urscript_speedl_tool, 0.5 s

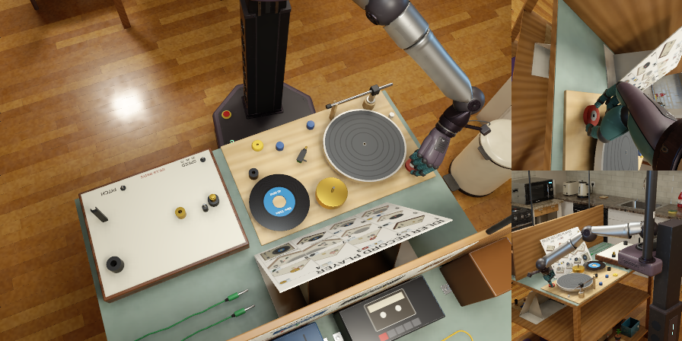R 470 1128 545, -36 93 10, -25 0 -97, 23, tips 15 19 124, 15 70 125, 6 44 63, -10 41 57, -22 41 52. Base. Camera 1161, 0 91 42, 100 0 0

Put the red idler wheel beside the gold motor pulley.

speedl(in_tool([-0.156, 0.069, -0.084, -0.02, 0.00, -0.05]), a=5)
rq_move(233)
set_thumb([0.000, 0.000, 0.000])
set_index([0.000, 0.000, 0.000])
set_middle([0.000, 0.000, 0.000])
set_ring([0.000, 0.002, -0.002])
set_little([0.000, 0.000, 0.000])
set_base([0.000, 0.000, 0.000])
